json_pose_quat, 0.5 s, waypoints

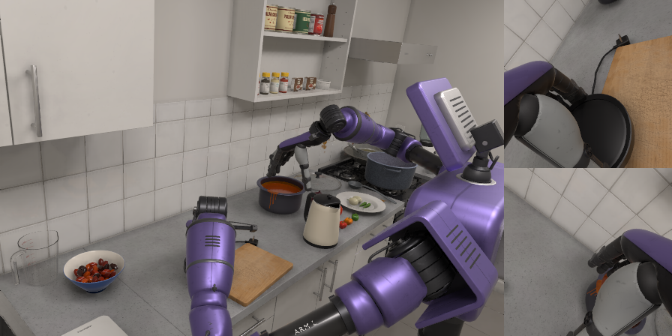R 755 -122 268, 0 0 -100, 100 0 0, 168, tips 26 -18 216, 37 182 218, 7 183 219, -22 184 213, -49 181 180. L 721 349 57, 4 -1 -100, -75 66 -3, 168, tips 27 18 217, 35 -178 220, 8 -184 219, -22 -178 213, -49 -177 182. Camera -146 1219 875, 60 -72 -34, -74 -66 10
{"right": {"position": [0.755, -0.122, 0.268], "rotation": [0.000, -0.708, -0.706, 0.002], "gripper": 0.168, "thumb": [0.026, -0.018, 0.216], "index": [0.037, 0.182, 0.218], "middle": [0.007, 0.183, 0.219], "ring": [-0.022, 0.184, 0.213], "little": [-0.049, 0.181, 0.180]}, "left": {"position": [0.721, 0.349, 0.057], "rotation": [0.015, -0.412, 0.911, -0.011], "gripper": 0.168, "thumb": [0.027, 0.018, 0.217], "index": [0.035, -0.178, 0.220], "middle": [0.008, -0.184, 0.219], "ring": [-0.022, -0.178, 0.213], "little": [-0.049, -0.177, 0.182]}}

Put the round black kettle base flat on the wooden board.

{"right": {"rotation": [-0.001, -0.708, -0.706, 0.000]}, "left": {"position": [0.679, 0.261, 0.057], "rotation": [0.006, -0.426, 0.905, -0.010], "gripper": 0.158, "thumb": [0.026, -0.002, 0.222], "index": [0.038, -0.169, 0.223], "middle": [0.006, -0.172, 0.221], "little": [-0.049, -0.178, 0.182]}}
